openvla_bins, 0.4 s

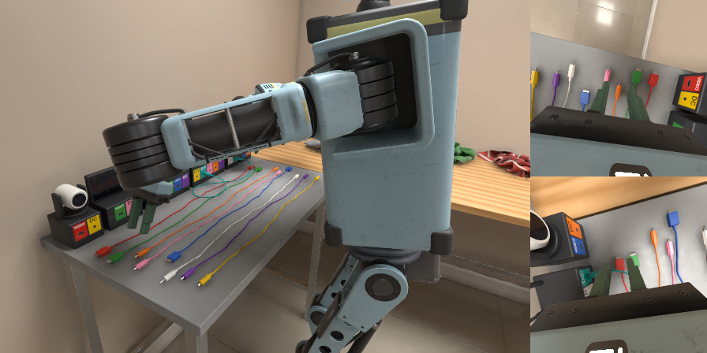R -54 -115 1354, 17 69 70, 87 23 -44, 28. L -306 121 776, -25 97 2, -87 -23 44, 32. Base. Camera 1320, 4 -92 -39

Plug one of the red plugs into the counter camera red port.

128 131 129 128 128 128 65 120 130 130 128 128 128 73 128 128 128
